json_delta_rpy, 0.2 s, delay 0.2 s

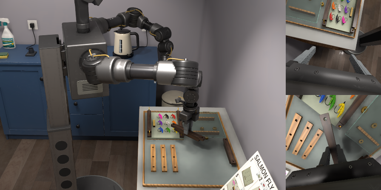R 494 -307 926, 1 0 -100, 83 56 1, 21. L 527 148 973, -12 -43 -90, -96 27 0, 110. Base. Camera -81 -1517 1850, 24 84 -48, 96 -26 1

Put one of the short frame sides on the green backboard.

{"right": {"position": {"x": -21.7, "y": 29.7, "z": -0.9}, "rotation": {"roll": 0.3, "pitch": 0.1, "yaw": 11.6}, "grip": 0.00}}
